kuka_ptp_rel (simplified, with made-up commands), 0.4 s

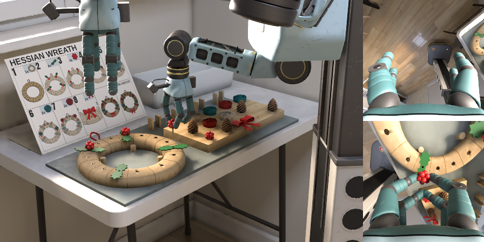R joints -25 -11 10 129 -7 -102 48, 279 -269 121, 1 -3 -100, 46 -89 3, 18, tips 18 -17 129, 19 17 130, -19 4 126, -19 -5 127. L joints 120 69 -106 110 104 -98 131, 427 307 442, 0 0 -100, 0 -100 0, 112, tips 19 66 131, 19 -66 131, -19 -66 131, -19 66 131. Torso joints 810. Base. Camera 341 1298 754, -4 -93 -37, -100 5 -1

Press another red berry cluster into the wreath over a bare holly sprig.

R: PTP_REL {A1 -0.04, A2 -0.03, A3 -0.06, A4 0.02, A5 -0.04, A6 0.01, A7 0.03}
R: GRIP(2.9)
R: SET_thumb({thumb_x 0.0, thumb_y -0.9, thumb_z 1.6})
R: SET_index({index_x -1.0, index_y 0.0, index_z -1.0})
